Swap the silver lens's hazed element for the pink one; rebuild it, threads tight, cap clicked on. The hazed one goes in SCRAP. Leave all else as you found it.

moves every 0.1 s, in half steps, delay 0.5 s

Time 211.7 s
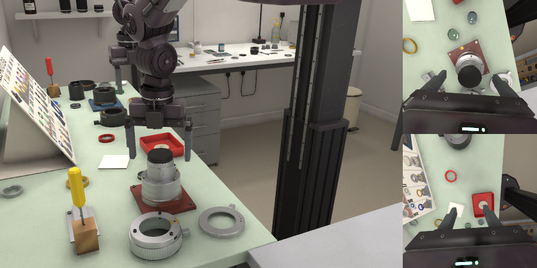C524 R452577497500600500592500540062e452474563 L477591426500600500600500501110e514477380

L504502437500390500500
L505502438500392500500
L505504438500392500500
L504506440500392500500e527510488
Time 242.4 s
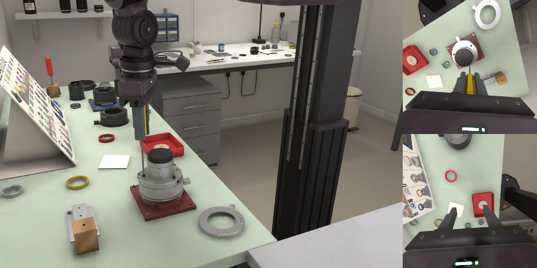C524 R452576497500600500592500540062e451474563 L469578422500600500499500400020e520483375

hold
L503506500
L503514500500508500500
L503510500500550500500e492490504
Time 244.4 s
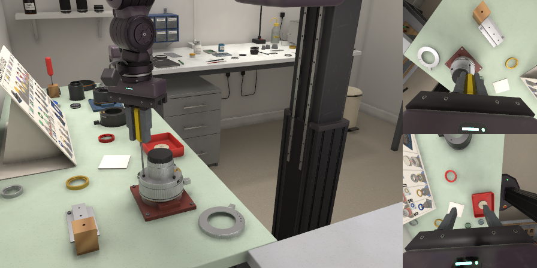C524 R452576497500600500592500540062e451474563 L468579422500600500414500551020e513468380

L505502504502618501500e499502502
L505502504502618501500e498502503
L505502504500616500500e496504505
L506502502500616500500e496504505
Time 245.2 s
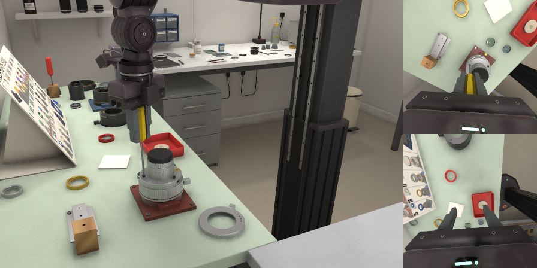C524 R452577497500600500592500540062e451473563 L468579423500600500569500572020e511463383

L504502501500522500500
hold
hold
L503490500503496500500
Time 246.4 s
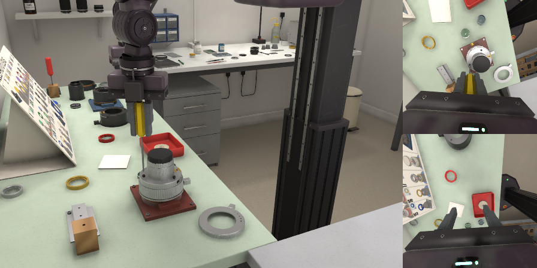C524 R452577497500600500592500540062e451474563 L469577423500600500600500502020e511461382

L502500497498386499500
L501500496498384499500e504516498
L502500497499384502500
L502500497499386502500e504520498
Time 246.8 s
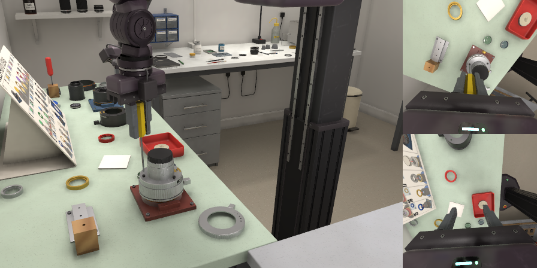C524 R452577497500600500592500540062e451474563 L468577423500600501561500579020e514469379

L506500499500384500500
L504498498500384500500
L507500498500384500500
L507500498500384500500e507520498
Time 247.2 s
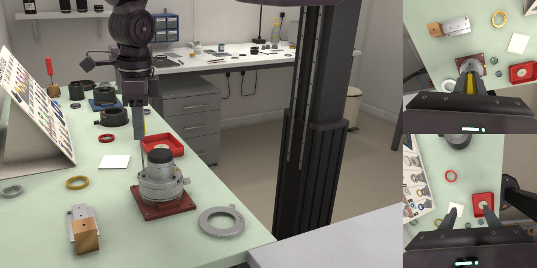C524 R452576497500600500592500540062e451474563 L468577422500600500477500597020e516475377

L506498499500384500500e503510500
L504498501500386500500e496494502
L506500502500384500500e500500500
L506500502500384500500e500500500
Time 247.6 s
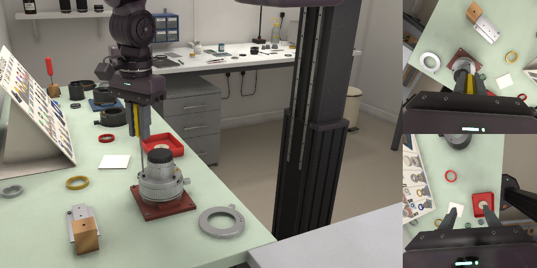C524 R452576497500600500592500540062e451474563 L468577422500600500410500543020e518480376

L506500502500384500500e499502502
L503498502500384500500e499502502
L503500502500384500500e493498505
L503500502500384500500
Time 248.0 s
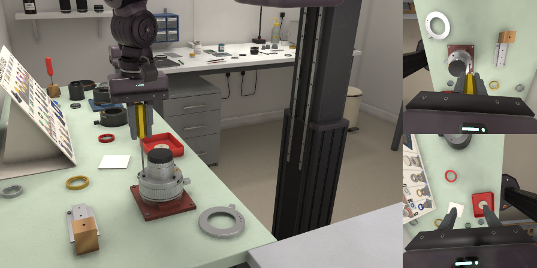C524 R452577497500600500592500540062e451474563 L469578421500600500409500458020e520483375

L503498502500392500500
L503500502500432500500
hold
hold
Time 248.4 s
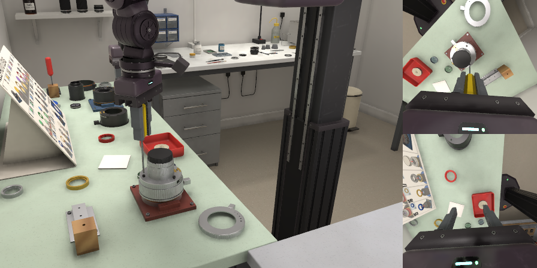C524 R452576497500600500592500540062e451474563 L469578422500600500477500403020e520483375

hold
L503506500500500500500
L503512500500508500500
L503508500500550500500e493488502
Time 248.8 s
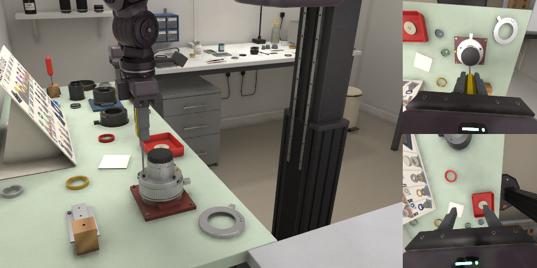C524 R452577497500600500592500540062e451474563 L469578423500600500539500408020e520486375

L502502497500594500500e490478503
L502502497500612500500
L502502497500616500500e489474504
L501502498500618500500
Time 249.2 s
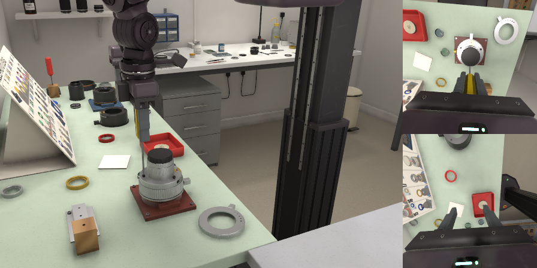C524 R452577497500600500592500540062e451474563 L469579423500600500538500407020e520486375

L501502498500618500500
L501502498500616500500e484476510
L500502500500616500500
L500502500500616500500
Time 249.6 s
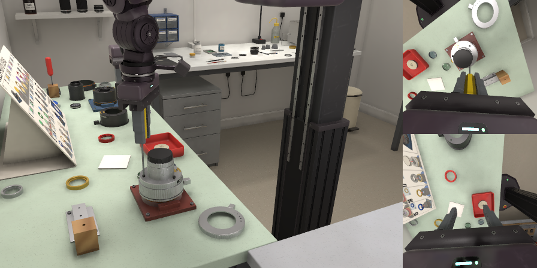C524 R452576497500600500592500540062e451474563 L469579422500600500470500405020e519483375

L500502500500618500500e483472515
L499502502502618501500
L500502503502616501500e482470519
L500502503500616500500
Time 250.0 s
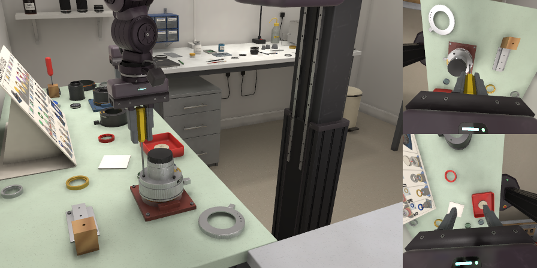C524 R452577497500600500592500540062e451474563 L469580421500600500406500465020e517477376

L502502504500616500500
L502502504500616500500e489486514
L502502504502618501500
L505502504502616501500e495500506
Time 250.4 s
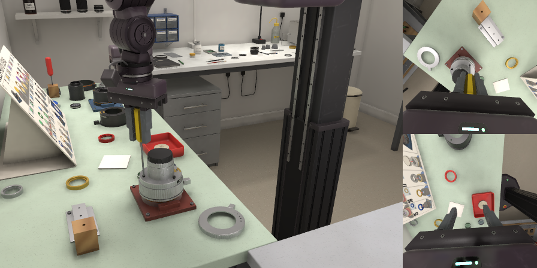C524 R452577497500600500592500540062e451474563 L468580421500600500414500551020e514470379

L505502504502616501500e500510497
L505502504500618500500e498506499
L505502504500616500500e496502505
L506502502500616500500e498502503
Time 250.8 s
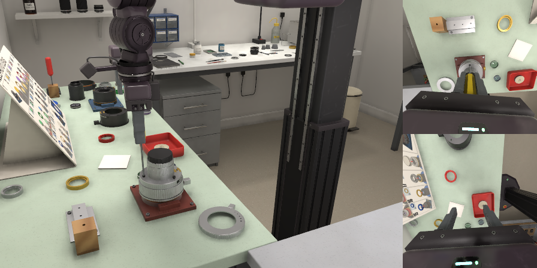C524 R452577497500600500592500540062e451474563 L468580422501600500487501599020e511464382

L506502502501618498500e496498505
L507502501501618498500e498502503
L507502501500608500500
L506502499500566500500e496496505
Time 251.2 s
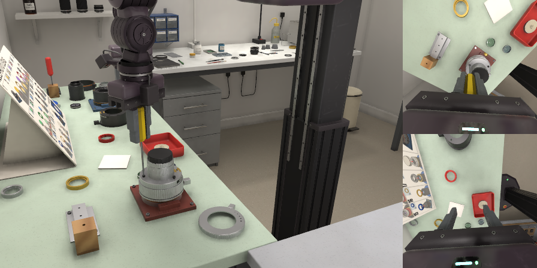C524 R452577497500600500592500540062e451474563 L468580423500600500569500572020e511464383

L503502500501522498500
hold
L504502501500500500500
L504502501
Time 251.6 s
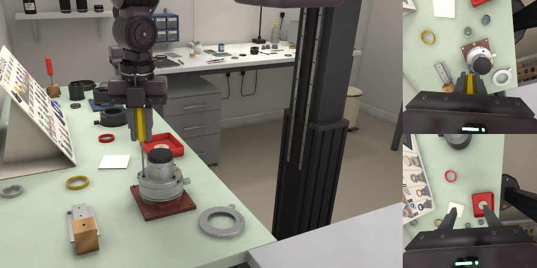C524 R452577497500600500592500540062e451474563 L469580423500600499600500492020e510463383

hold
L503500500
L503490500501494498500
L503480500500484500500
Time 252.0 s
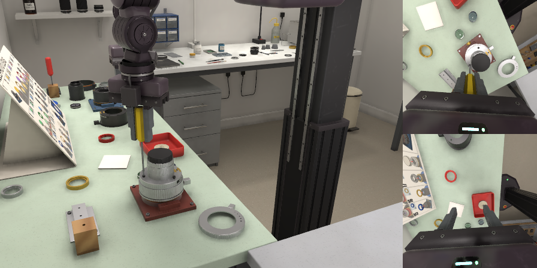C524 R452577497500600500592500540062e451474563 L469580423500600500596500472020e510462384

L502482501500446500500
L500492500500404500500
L498500499500388500500
L500500497499384502500
L500500497499384502500
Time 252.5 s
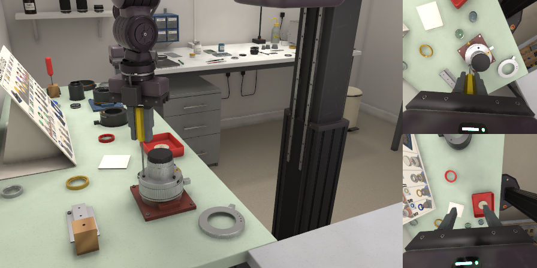C524 R452577497500600500592500540062e451474563 L469579423500600500596500474020e510462383

L500500497500384500500
L500500497500384500500
L502500497500384500500e507526495
L502500497499386502500
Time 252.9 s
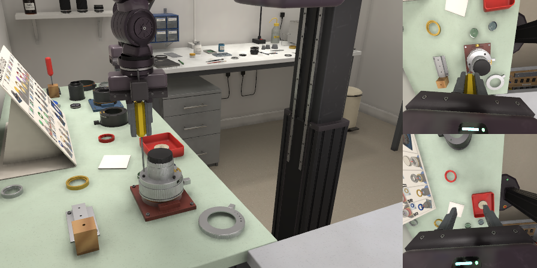C524 R452576497500600500592500540062e452474563 L468577423501600500594499534020e513466380

L502500497499386502500
L505500497500384500500
L505498497500384500500
L504498498500384500500e508520496
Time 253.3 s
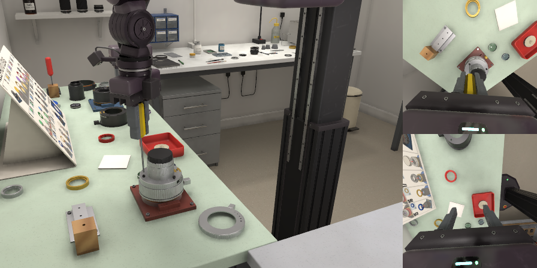C524 R452577497500600500592500540062e451474563 L468577423500600500532500595020e515473378

L504500498500384500500
L506500499500384500500e503510500
L506500499500384500500e500500500
L504498501500384500500e496494502
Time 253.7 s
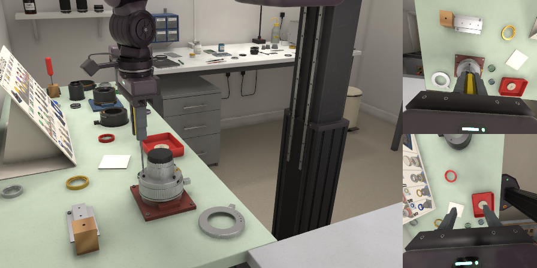C524 R452577497500600500592500540062e451474563 L468578422500600500447500585020e518479376

L506500502500384500500e500500500
L506500502500384500500e499502502
L506500502500384500500e499502502
L506498502500384500500e498506503
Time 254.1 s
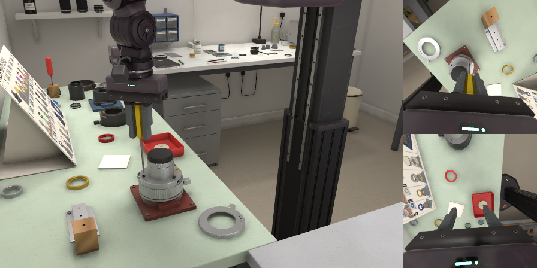C524 R452576497500600500592500540062e451474563 L468578421500600500401500512020e520483375

L503498502500384500500e493498505
L503500502500384500500
L502500504500392500500
L503500502500434500500
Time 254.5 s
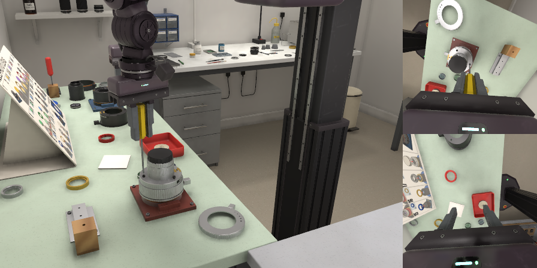C524 R452576497500600500592500540062e451474563 L469578422500600500429500430020e520483375

L503498500500478500500e500500500
hold
hold
L502506501
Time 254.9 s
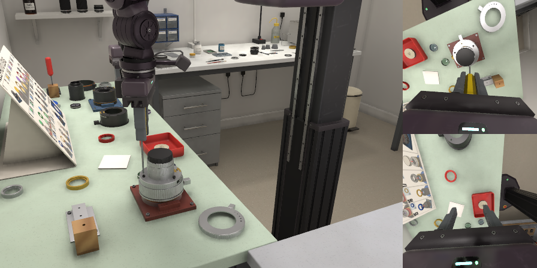C524 R452576497500600500592500540062e451474563 L469578422500600500510500400020e520484375

L503512500500508500500
L503510500500550500500
L502504497500594500500e490480503
L502502497502612501500
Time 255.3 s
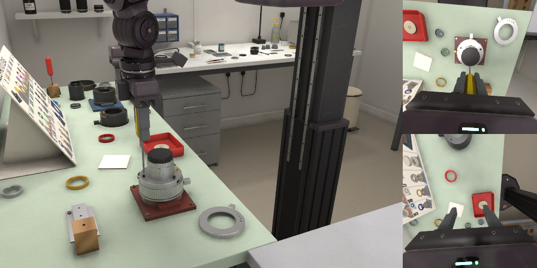C524 R452577497500600500592500540062e451474563 L469578422500600500539500408020e520485375

L502502497500616500500
L501502498500618500500e487474507
L500502497500618500500
L498502499500618500500
